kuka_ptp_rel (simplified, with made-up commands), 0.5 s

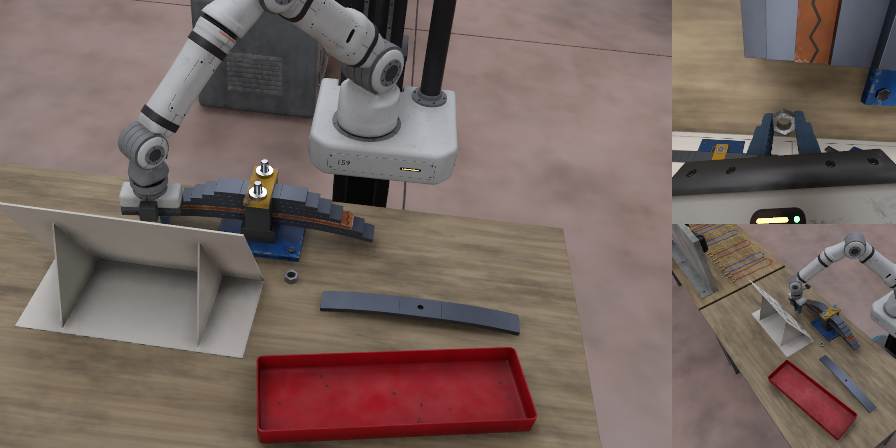R joints 41 42 92 0 46 -48, 500 -388 44, -1 0 -100, -12 99 0, 24. Torso joints 480. Base. Camera 1531 17 1059, -74 -4 -67, -10 99 6

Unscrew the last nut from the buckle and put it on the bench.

PTP_REL {A1 0.54, A2 3.62, A3 -1.96, A4 -0.05, A5 -1.75, A6 4.71}
GRIP(0.1)
